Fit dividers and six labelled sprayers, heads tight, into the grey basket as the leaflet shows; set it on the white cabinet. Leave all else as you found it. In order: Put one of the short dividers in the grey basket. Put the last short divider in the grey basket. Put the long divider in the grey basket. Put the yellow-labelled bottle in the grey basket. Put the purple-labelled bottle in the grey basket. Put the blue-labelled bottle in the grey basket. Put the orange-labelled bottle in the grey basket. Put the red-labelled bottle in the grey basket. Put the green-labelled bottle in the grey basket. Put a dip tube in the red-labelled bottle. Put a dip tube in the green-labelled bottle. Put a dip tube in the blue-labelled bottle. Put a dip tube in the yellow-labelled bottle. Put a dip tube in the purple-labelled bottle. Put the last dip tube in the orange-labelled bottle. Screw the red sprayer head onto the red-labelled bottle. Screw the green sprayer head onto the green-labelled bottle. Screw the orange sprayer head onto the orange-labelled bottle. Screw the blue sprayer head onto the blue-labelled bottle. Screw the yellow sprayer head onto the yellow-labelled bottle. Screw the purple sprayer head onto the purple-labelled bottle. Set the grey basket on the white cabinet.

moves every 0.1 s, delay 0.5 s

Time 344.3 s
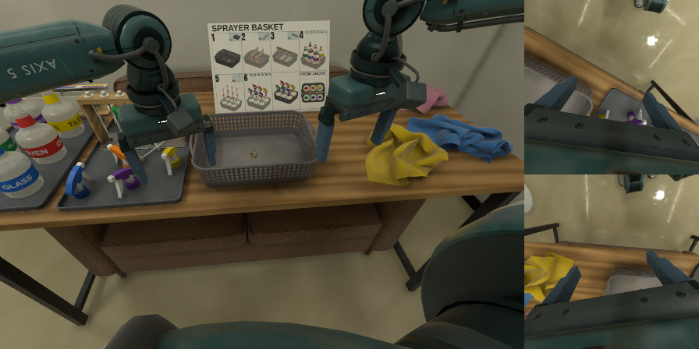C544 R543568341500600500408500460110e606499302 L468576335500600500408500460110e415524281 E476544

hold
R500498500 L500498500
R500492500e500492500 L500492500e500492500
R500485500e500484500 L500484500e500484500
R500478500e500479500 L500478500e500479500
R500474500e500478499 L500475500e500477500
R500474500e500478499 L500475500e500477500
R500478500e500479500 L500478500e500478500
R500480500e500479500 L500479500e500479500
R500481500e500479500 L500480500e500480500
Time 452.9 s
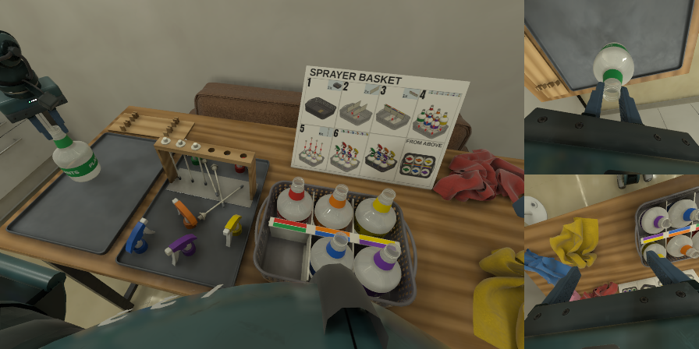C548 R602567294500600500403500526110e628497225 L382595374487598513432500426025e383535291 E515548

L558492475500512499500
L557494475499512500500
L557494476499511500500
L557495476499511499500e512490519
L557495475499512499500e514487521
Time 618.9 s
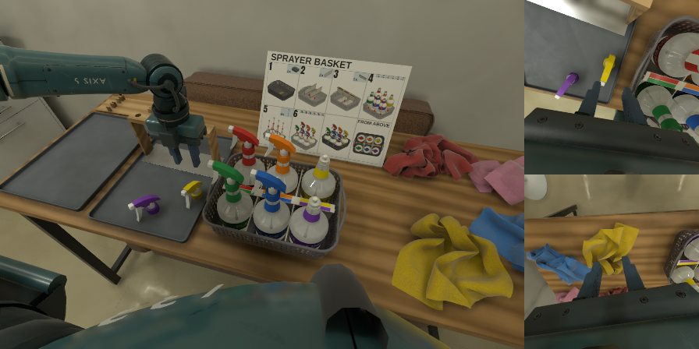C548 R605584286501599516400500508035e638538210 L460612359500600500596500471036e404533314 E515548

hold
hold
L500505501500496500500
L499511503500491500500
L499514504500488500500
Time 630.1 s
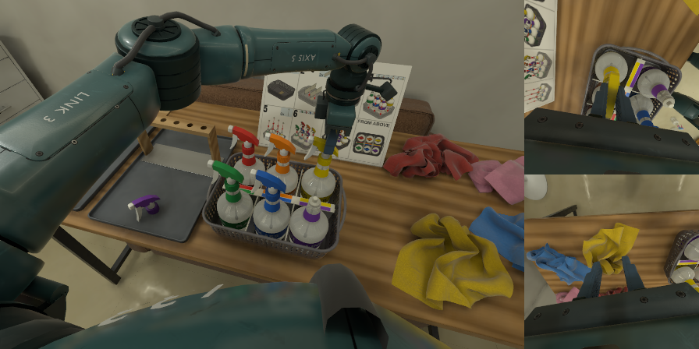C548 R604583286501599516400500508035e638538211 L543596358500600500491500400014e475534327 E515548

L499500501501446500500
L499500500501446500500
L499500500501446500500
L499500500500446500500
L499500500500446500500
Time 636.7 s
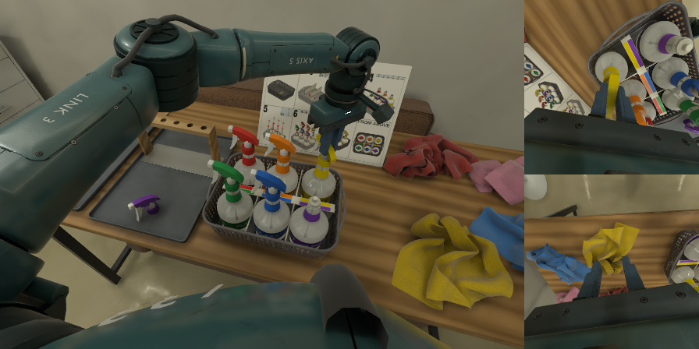C548 R604583286501599516400500508035e638538211 L543596358500600500425500434014e475534327 E515548

hold
hold
hold
hold
L500499500
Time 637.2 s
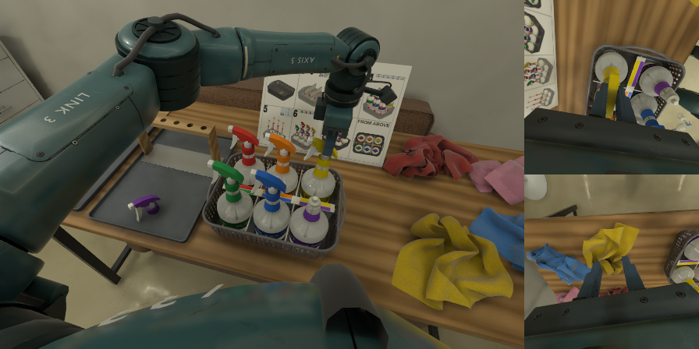C548 R604584286501599516400500508035e638538211 L543597358500600500474500403016e475534327 E515548

L500488500
L499477500
L491473499500498500500
L480476498500496500500
L463481498500490500500e459481506
L449488497500483500500
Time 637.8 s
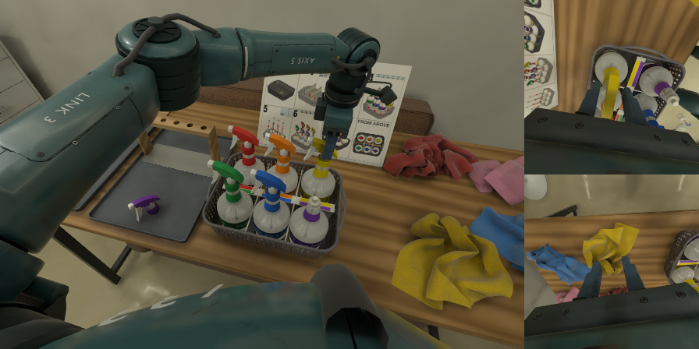C548 R604584286501599516400500508035e638538211 L543596358500600500474500403036e475533327 E515548

L441494496499479500500
L439497495499477500500
L439500495499476500500
L440502495499476500500
L440503496500476501500
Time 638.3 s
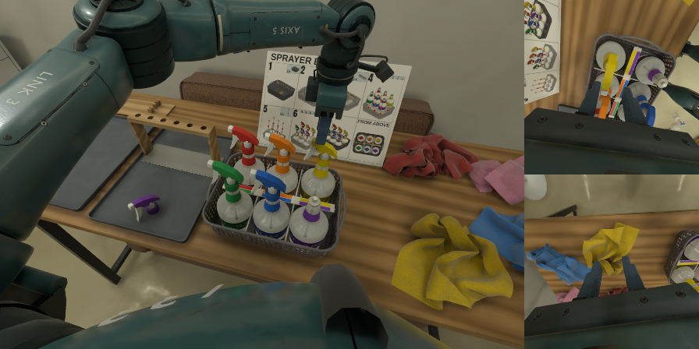C548 R604583286501599516400500508035e638538211 L531584357500600501485501401036e458524329 E515548

L440504496500476501500e449499482
L439506495499476500500e450501478
L440507495499476500500
L440510495500476501500
L441512496500478501500
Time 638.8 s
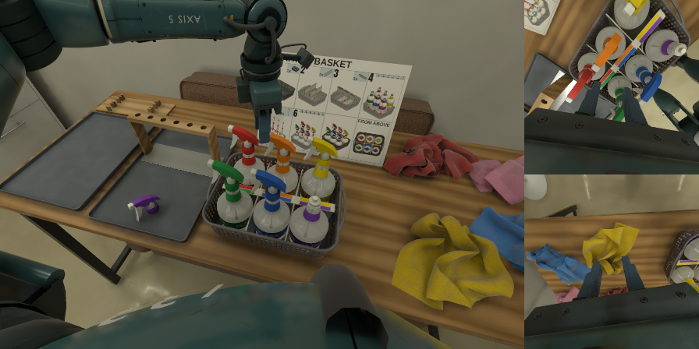C548 R604583286501599516400500508035e638538211 L499583355501600500528500404036e426522325 E515548

L442516496499484500500
L444520496499491500500
L446526495
L451531496
L458540497500500501500
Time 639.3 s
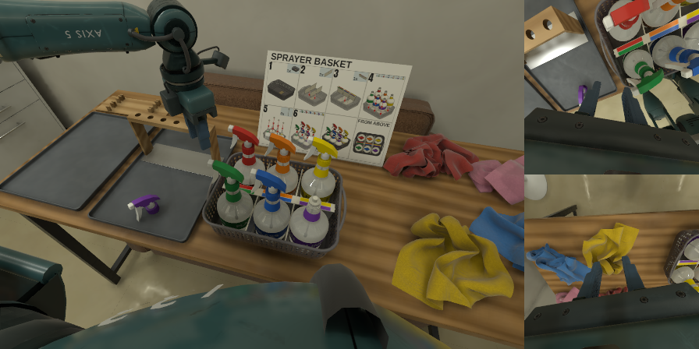C548 R605583286501599516400500508035e638538211 L470586353500600501564500423036e405524314 E515548

L468544498e491509487
L481540499e497505496
L491531500
L498517499
L500505500
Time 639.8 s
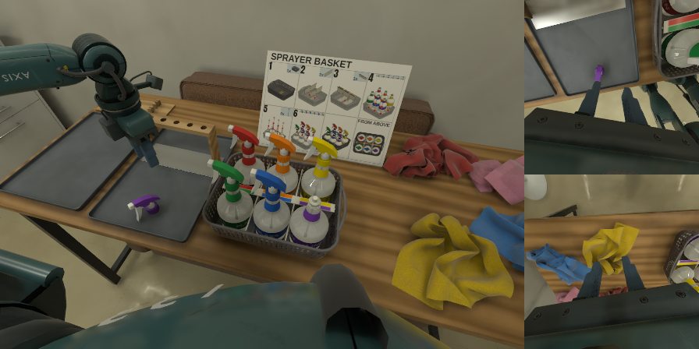C548 R605583286501599516400500508035e638538211 L437600351501600500576500435036e386535295 E515548

hold
hold
L502511500500499500500
L502522500500498500500
L501527499
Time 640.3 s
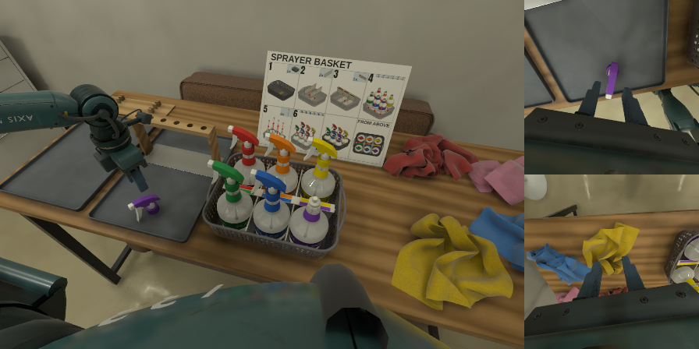C548 R604584286501599516400500508035e638538211 L430617350500600500576500435036e386537294 E515548

L501527499
L501524500
L500518500501500500464
L500510500
hold
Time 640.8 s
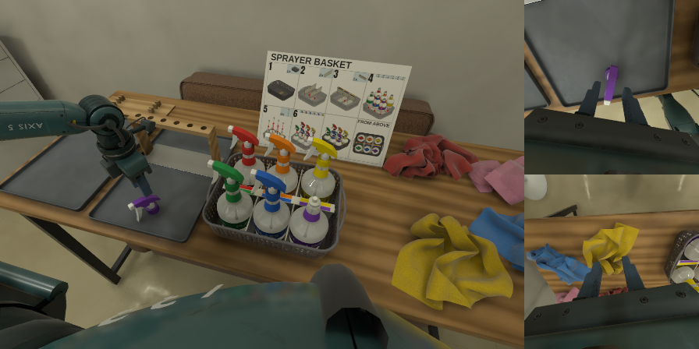C548 R604584286501599516400500508035e638538211 L431625350500600500577500436036e387539297 E515548

hold
hold
hold
L500497500
L500487500
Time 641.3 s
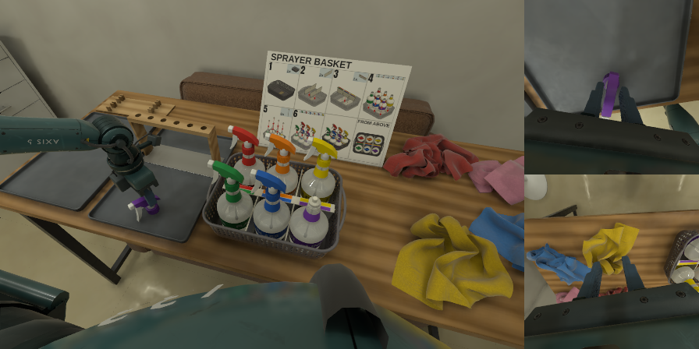C548 R604584286501599516400500508035e638538211 L431633350500600500577500436022e389541299 E515548

L501473500500498500500
L504458497500494500500
L508448494499490500500
L514444490499483500500e495488490
L520446486499477500500e497487494
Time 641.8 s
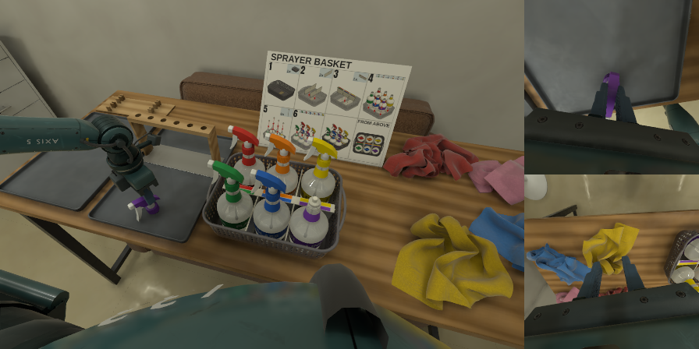C548 R604584286501599516400500508035e638538211 L431630350500600501577500436014e388540298 E515548

L528451482500474500500
L535456478500473500500
L541463476499472500500
L545468476499472500500
L550474477499472500500
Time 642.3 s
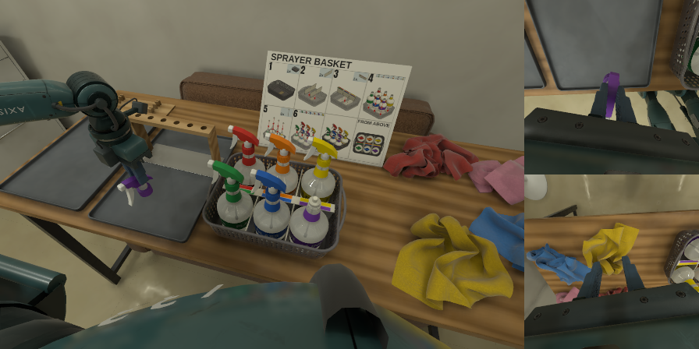C548 R604583286501599516400500508035e638538211 L437603346500600500590500457014e384534292 E515548

L553479479499472499500e530477530
L555484481500472499500e536474531
L557487484500472500500
L559490487500472500500
L560492491500472499500
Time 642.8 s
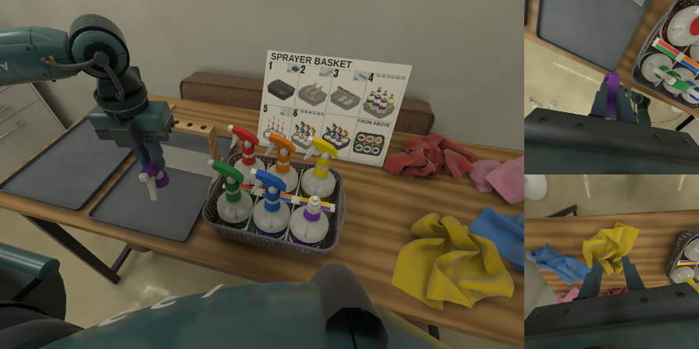C548 R605583286501599516400500508035e638538211 L459583333500600501600500507014e391527301 E515548

L560494495500472499500
L561495498500472499500e560484518
L561499502500472499500e561487513
L560503505500473499500e560494510
L557512508500477499500e558501507
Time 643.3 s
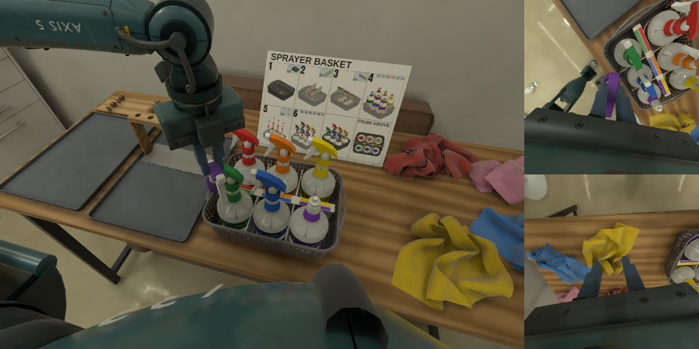C548 R604584286501599516400500508035e638538211 L490577325499600501583500556014e416515318 E515548

L551520509500483499500e552509505
L534525508501490500500
L517526505501495500500
L505517503
hold
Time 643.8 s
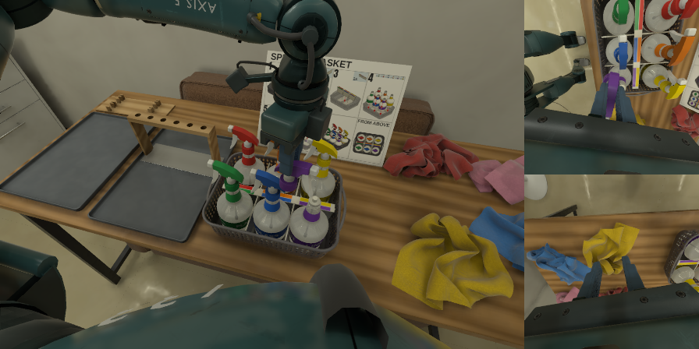C548 R604583286501599516400500508035e638538211 L520577325500600500550500586014e442510325 E515548

hold
hold
L497501500500496500500
L496503499500492500500
L497506499500492500500
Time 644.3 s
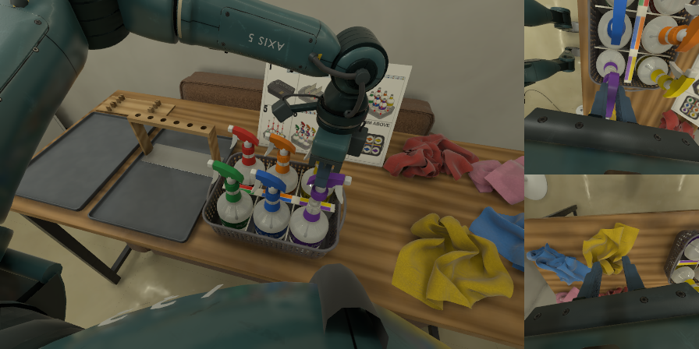C548 R604583286501599516400500508035e638538211 L533587328500600500538500593014e460515326 E515548

L499507500500494500500
L500509500
L500510500
L500510500
L500509499
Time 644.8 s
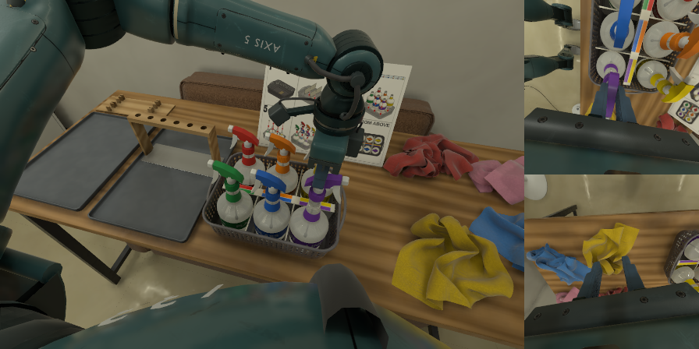C548 R605583286501599516400500508035e638538211 L532589327500600500530500595014e459515327 E515548

L499510500
L499514500
L499516500
L498518500499502502500
L498520500499511502500
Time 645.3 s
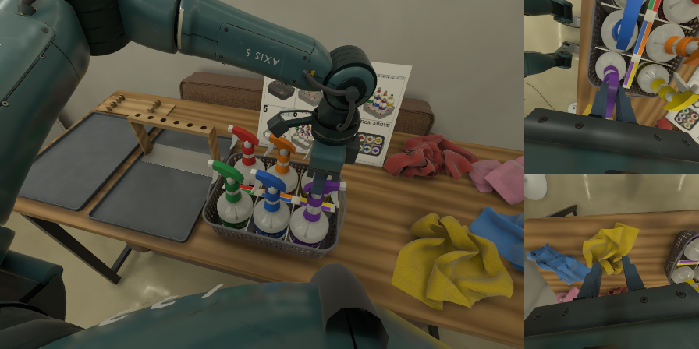C548 R605583286501599517400500508035e638538211 L532592328500600501527499596014e459517327 E515548

L498521500499524502500
L498521500500539502500
L500513501500549501500
L498513502500553501500
L499513502500554501500
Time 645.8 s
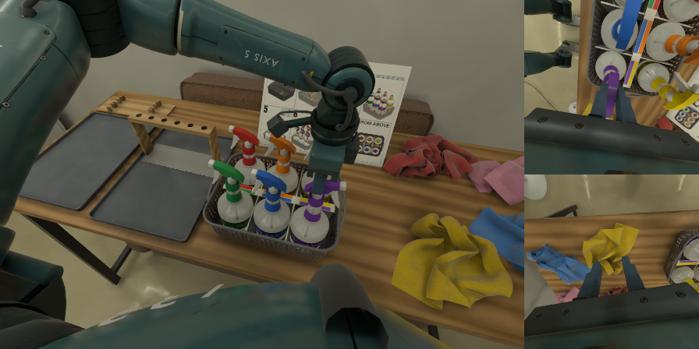C548 R605584286501599517400500508035e639538211 L532593328501600500533499594014e459518328 E515548

L499513502500555501500
L499513501501555501500
L499513501501554500500
L499513502500555500500e502507501
L500513501500554500500e501507501
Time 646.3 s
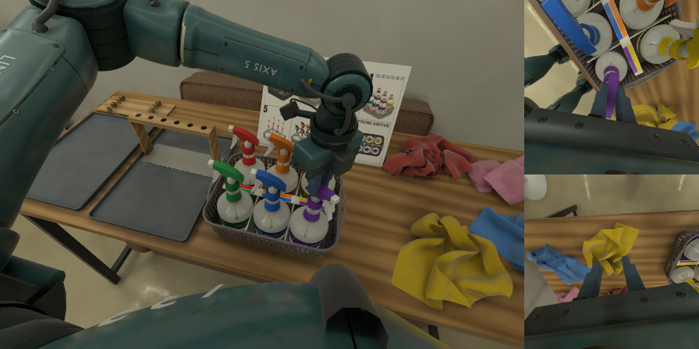C548 R605583286501599517400500508035e639538211 L532595328501600499589499545014e459522329 E515548

L499513501501554500500
L499513501500555500500
L499513501500555499500
L499513500500554499500
L499513500500554499500
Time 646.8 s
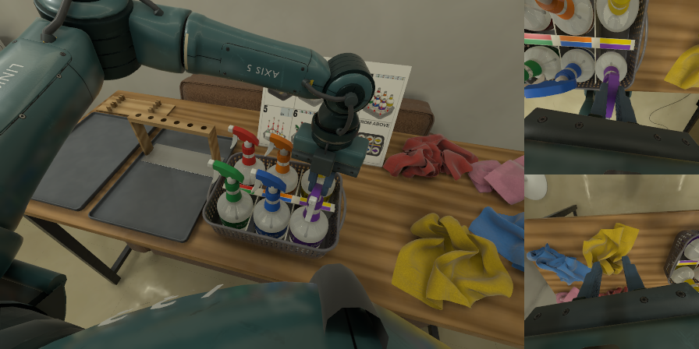C548 R605583286501599517400500508035e638538211 L533595328500600499580499440014e459525330 E515548

L499513500500555499500
L499513500499555499500
L499513500499555499500
L499513500499554499500
L498513500498554499500e498507501
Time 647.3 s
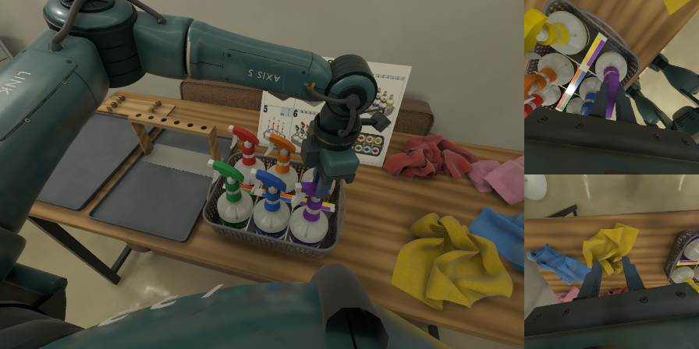C548 R605583286501599517400500508035e639538211 L533595328500600500493500400014e459528330 E515548

L498513500498555500500
L498513500498555500500
L498513500498555500500
L498513501498554500500
L497513501498555500500
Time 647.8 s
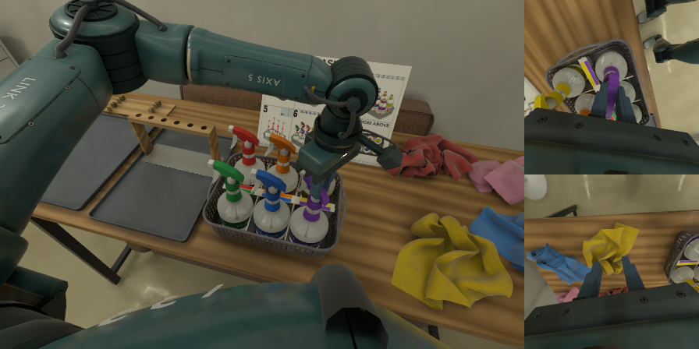C548 R605583286501599517400500508035e639538211 L533595327499600500412500453014e459530330 E515548

L497513501498555500500
L498513501498555501500
L498513501498555501500
L498513501499551501500
L498513501499532501500
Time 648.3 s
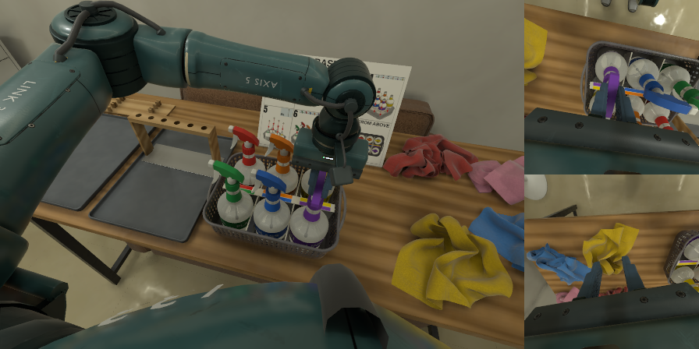C548 R605584286501599517400500508035e639538211 L532596327500600501413500549014e458532331 E515548

L498513501499512501500
hold
hold
L499506500e501499500
L500499500500498501500e502494499
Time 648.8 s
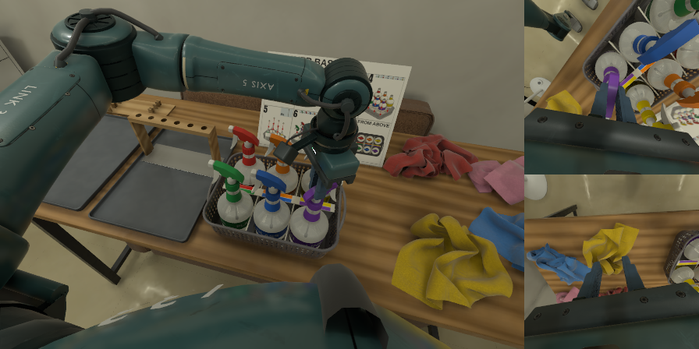C548 R605584286501599517400500508035e639538211 L532596328501600501482500598014e457533331 E515548

L500498500500489501500
L500498500500476501500
L500498500500462500500
L501500499500452500500
L501500499500448500500
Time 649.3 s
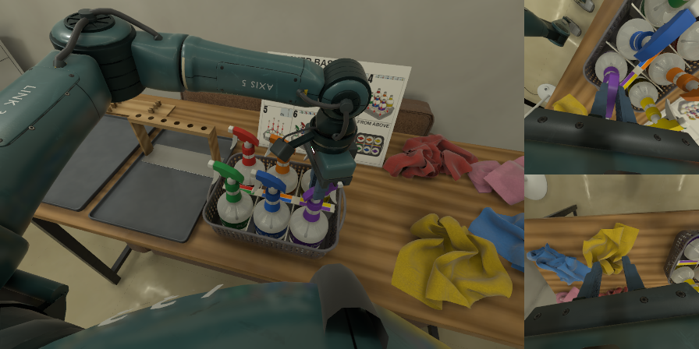C548 R605584286501599516400500508035e638538211 L532596327501600500483500599014e456533330 E515548

L501500499500447500500
L501500500500446499500
L501500500500446499500e500496500
L501500501500447500500
L502500501500447500500
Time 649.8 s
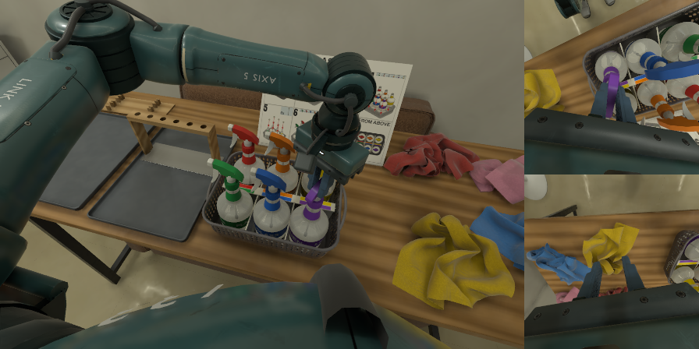C548 R604582286501599516400500508035e638537211 L532594327499600500422499563014e457530330 E515548

L502500501500446500500e502495499
L501500501500446500500
L500500501500446500500
L500500501500446500500
L501500501500446500500
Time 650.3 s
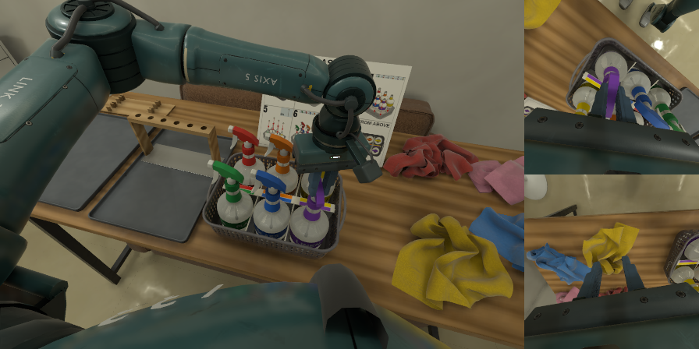C548 R605584286501599516400500508035e638538211 L533595327500600500402500478014e458530330 E515548

L501500501500446500500e501493499
L500500501500446500500
L499500501500446500500
L499500501500446500500
L499500501500446500500
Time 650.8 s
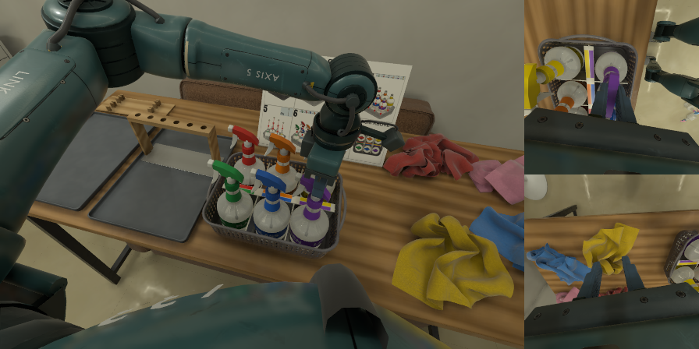C548 R604583286501599516400500508035e638538211 L533595327500600500476500403014e459527329 E515548

L498500501500446500500
L498500500500446500500e501491498
L499500500500447500500
L499500500500447500500
L499500500500446500500
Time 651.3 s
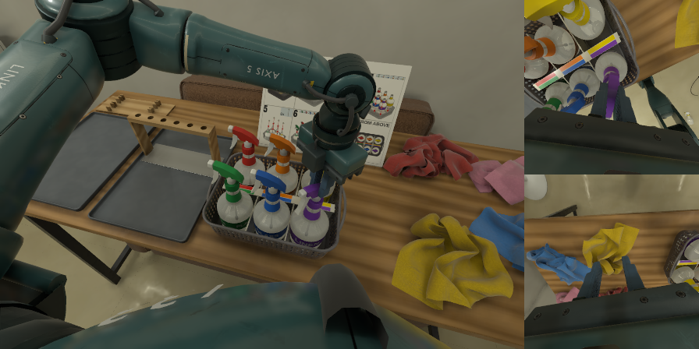C548 R604584286501599516400500508035e638538211 L533595328501600500570500428014e459524329 E515548

L499500499500446500500
L499500499500446500500
L499500499499446500500e503490497
L499499499499446500500
L500500499500450501500
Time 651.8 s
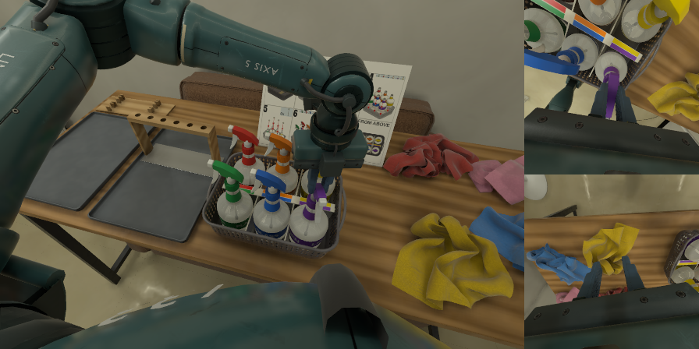C548 R604583286501599516400500508035e638538211 L532595328501600501599499510014e459521328 E515548

L499506499500469501500
L499512499499489501500
L498513500
L498515500499502501500
L498517500499512501500
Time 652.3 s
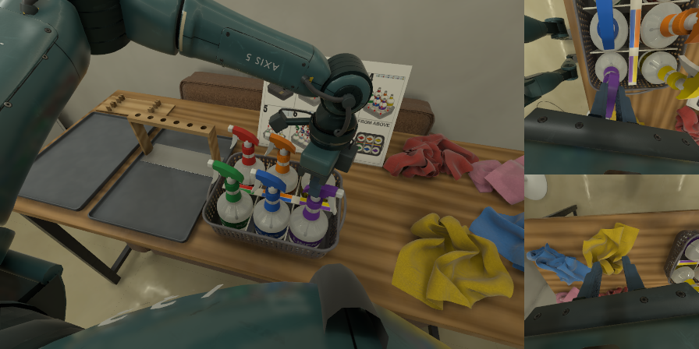C548 R605583286501599516400500508035e638538211 L532595328500600500537500593014e461515327 E515548

L499518500499525502500
L499518501499539502500
L499518501499549501500
L499518501499554501500
L499518501499555501500
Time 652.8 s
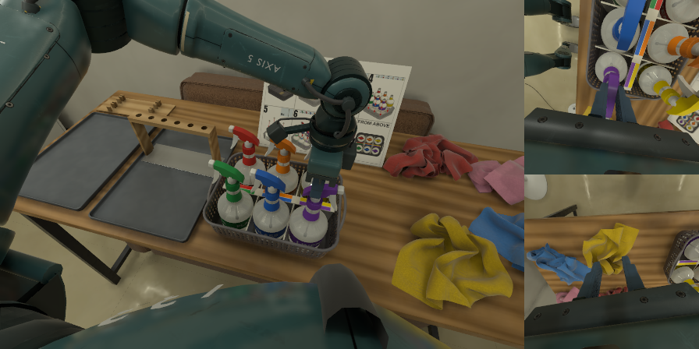C548 R605583286501599517400500508035e639538211 L532596328500600500533500594014e461516327 E515548

L500518501499555501500
L500518501499556501500
L500518500499556501500
L500518500500555500500e502512502
L500518500499555500500e502512502
